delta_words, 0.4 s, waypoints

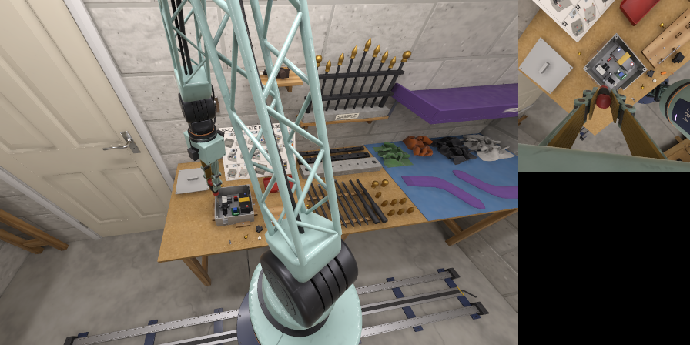R -190 600 501, -4 100 -2, 73 1 -68, 30. Base. Head -51 47. Camera 1652, 0 73 68, 100 0 0

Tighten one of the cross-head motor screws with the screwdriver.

R down 7 away 1 tipaway 0 close 30 B500500500
